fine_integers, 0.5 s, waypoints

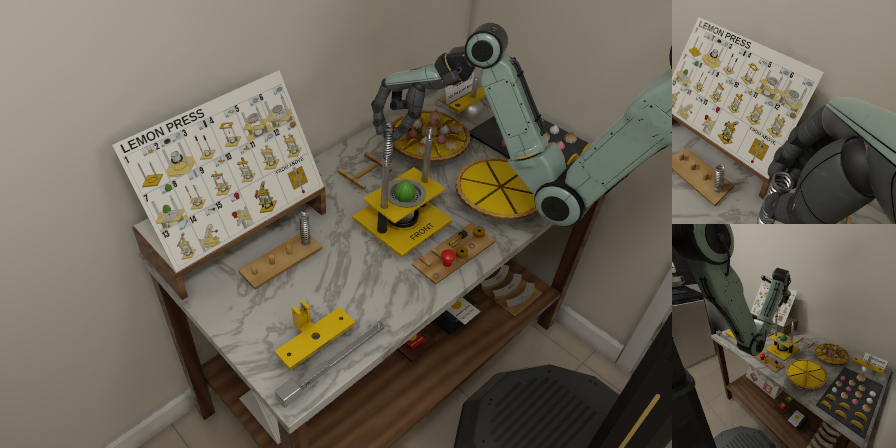R 563 188 325, 1 36 -93, 97 22 9, 14, tips 19 39 148, 31 72 150, 8 72 149, -13 51 67. Base. Camera -173 969 1116, 54 -46 -71, -66 -75 -1
56283,18750,32501,-17797,-22726,-4328,1419,1933,3858,14841,3074,7154,15020,842,7221,14925,-1333,5128,6690,0,0,0

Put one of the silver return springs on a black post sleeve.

56293,18759,31351,-17805,-22726,-4326,0,2134,5504,14304,2903,6265,14744,805,6549,14629,-1331,5132,6683,3,0,-3
